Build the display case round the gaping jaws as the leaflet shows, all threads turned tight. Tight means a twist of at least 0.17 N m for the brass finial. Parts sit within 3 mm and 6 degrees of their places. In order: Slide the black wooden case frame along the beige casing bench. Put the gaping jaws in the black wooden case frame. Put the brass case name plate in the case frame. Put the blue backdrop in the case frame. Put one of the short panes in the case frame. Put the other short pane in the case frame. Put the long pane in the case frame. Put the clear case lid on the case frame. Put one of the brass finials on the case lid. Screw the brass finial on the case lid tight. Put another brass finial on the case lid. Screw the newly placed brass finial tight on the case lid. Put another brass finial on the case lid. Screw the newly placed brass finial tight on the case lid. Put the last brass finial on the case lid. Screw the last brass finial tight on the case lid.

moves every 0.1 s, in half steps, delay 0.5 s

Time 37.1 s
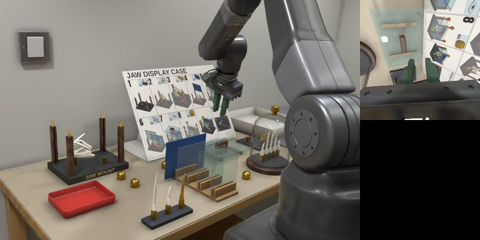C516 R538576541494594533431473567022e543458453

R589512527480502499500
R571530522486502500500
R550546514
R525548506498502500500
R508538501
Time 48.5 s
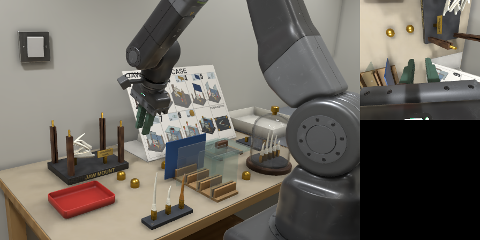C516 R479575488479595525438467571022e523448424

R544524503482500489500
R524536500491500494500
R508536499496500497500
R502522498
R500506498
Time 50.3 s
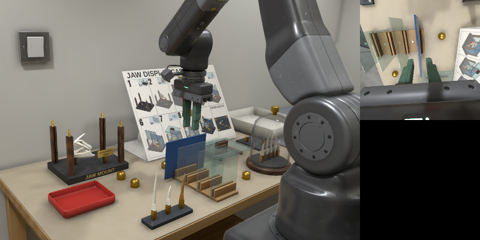C516 R510574491500600500434500575025e532448432

R500544498
R500544498
R500532498
R502518498500500500475
R502506498
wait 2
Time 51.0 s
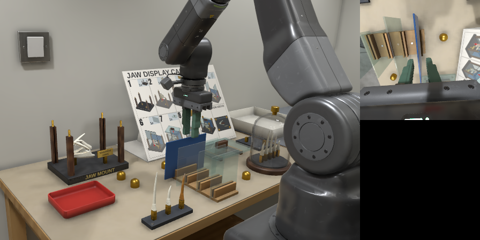C516 R510583491500600500434500575025e528452437

hold
hold
hold
R500484498
R500468498
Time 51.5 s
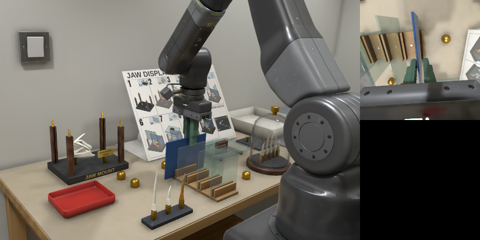C516 R511586492500600500434500575002e527453439

R500458498
R498450498502500500500
R490430500510500504500
R479412503517500509500
R459408505526500516500
R436416510533500522500
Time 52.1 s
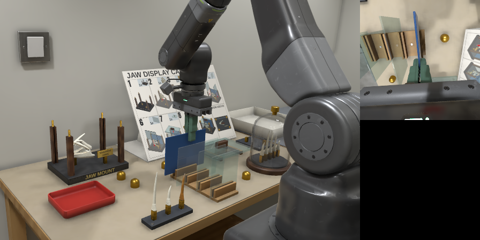C516 R510581492500600500434500575002e530451436

R415432510531500521500
R406446507523498520500
R400460506512498516500
R398468504502498511500
R396472503499498508500
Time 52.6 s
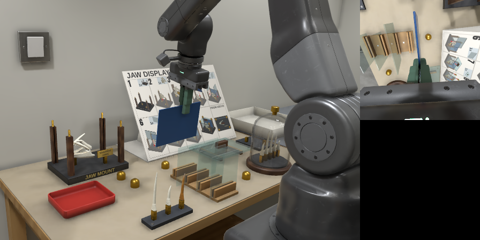C516 R501559493489598519436479573002e538441419

R396470503497498506500
R398472502495498503500
R399472500494500501500
R400474502487500494500
R406480507479498482500
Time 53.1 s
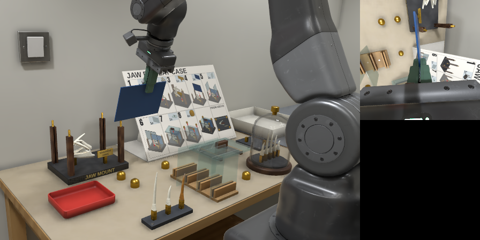C516 R473548495477593528438463570002e532442416

R419494523474498475500
R431508537474500473500
R446516544479500478500
R458520544486500486500
R475524530493500493500
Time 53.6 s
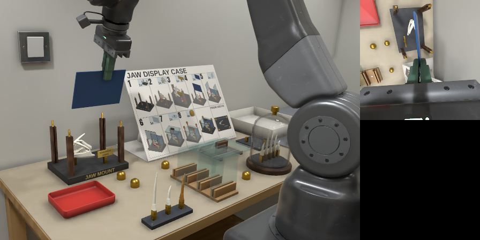C516 R446542496482597517436475573002e515451423

R490532514
R497522506500500500500
hold
hold
hold
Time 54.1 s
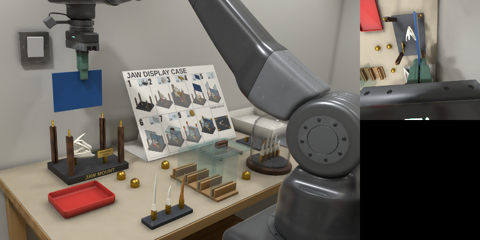C516 R432546506500600500433500575002e496473437

hold
R502498498
R504498499
hold
hold
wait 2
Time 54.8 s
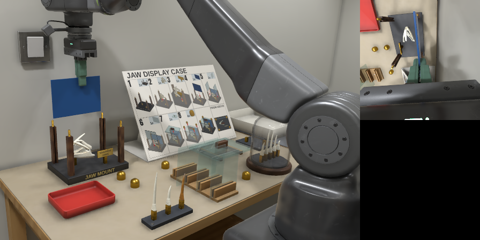C516 R431550507501600500433500575002e493478440

R502502500
R502506500
R500508498
R502508498
R502508498
R502508500
R502510498
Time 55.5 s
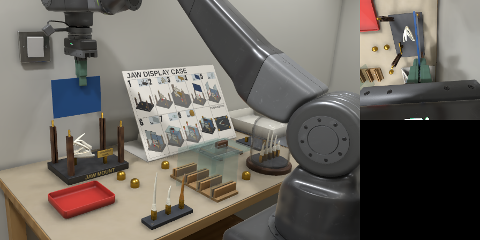C516 R431551508500600500433500575002e493479440

R502510498
R502508498
R502508498
R502508498
R502508500
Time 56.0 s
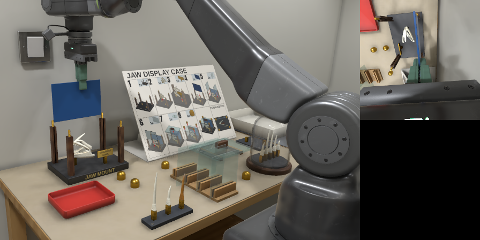C516 R431554507500600500433500575002e493479440

hold
hold
hold
R502516498
R502538498
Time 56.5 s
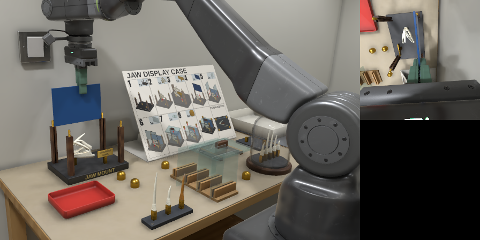C516 R431557507501600500433500575002e492480441

R502554498
R502562498
R502564498
R502564498
R500554498
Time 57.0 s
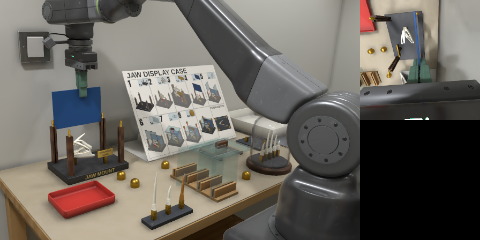C516 R431561507501600500433500575002e492481441

R500542498
R500528498
R500518498500500500514
hold
hold
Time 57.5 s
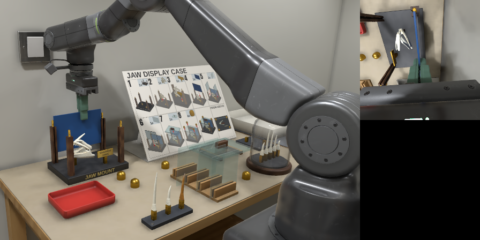C516 R431577507501600500433500575002e489485443

R502498498
hold
hold
R502498500
hold
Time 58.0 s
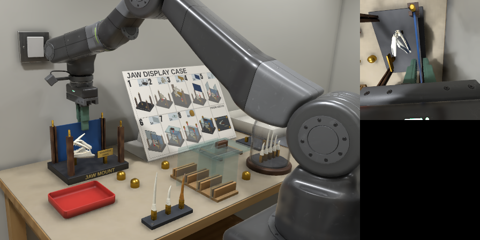C516 R430583507501600500433501575016e488489444

hold
R502480498
R502462498
R504442499
R511432498502500502503
R528436490505500505500
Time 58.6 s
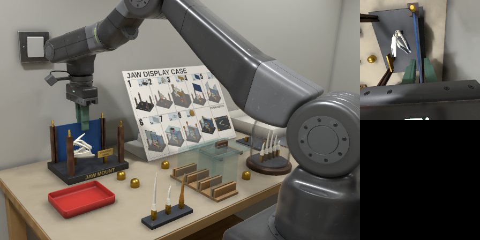C516 R431583507501600500433501575016e488489444

R548452481509500510500
R569472477516500515500
R584486471521500522500
R590492468524500524500
R593494467525500522504
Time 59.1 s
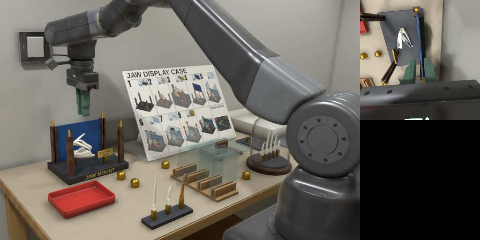C516 R433569507499600502433498575016e493479441

R593496467520500515500
R595496467514502510500
R595496465508502503500
R598496461503500496500
R598496461501500494500
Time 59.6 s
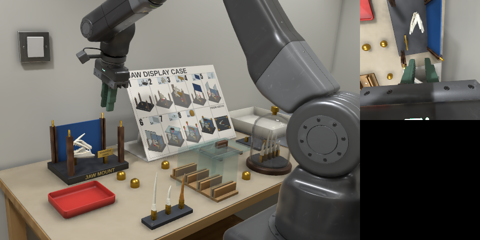C516 R452565500482597519436474572023e509458431

R597496463499502494500
R597496463499502494500
R598498461495502491500
R600498458486502486500
R600498458477500480500
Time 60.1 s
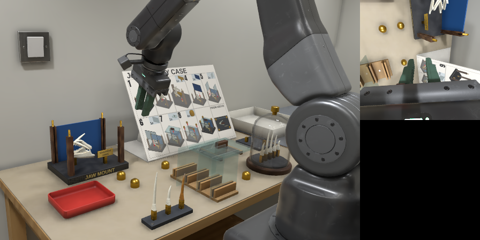C516 R481564489477593528438464570023e530443418

R596500457471500479500
R590506458469500479500
R572522467474500484500
R548540478484500489500
R526546488
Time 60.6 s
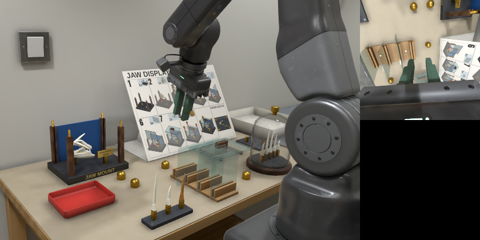C516 R508563479488597519435478573023e543438411

R509540495496500497500
R502522498
hold
hold
hold
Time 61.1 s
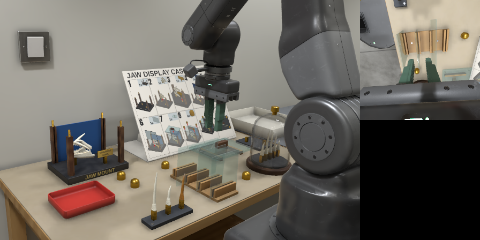C516 R525570471500600501434499575023e544438415

hold
hold
R498500498
hold
hold
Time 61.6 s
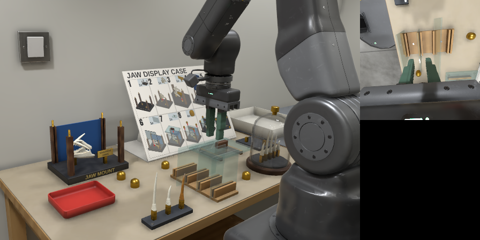C516 R525574471500600500434500575023e541440419

R500500500
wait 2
R500514498
R502530498
R502544500
R500548500
R500540498
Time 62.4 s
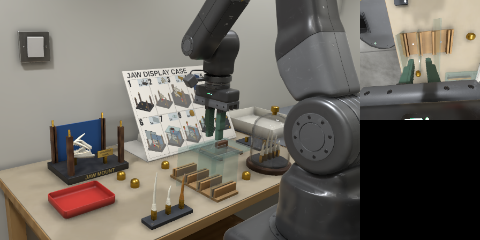C516 R525574471500600500434500575023e541440419

R500528498502500500477
R500514498
hold
hold
hold
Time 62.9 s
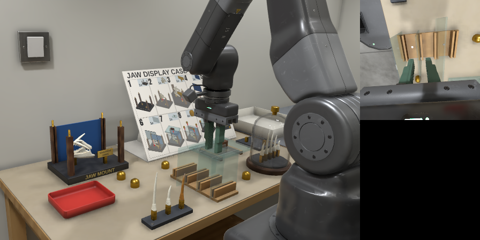C516 R525584471501600500434501575023e536444426

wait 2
R500484498
R500468498
R502456498
R502448500500502502500
R498428502506506503500
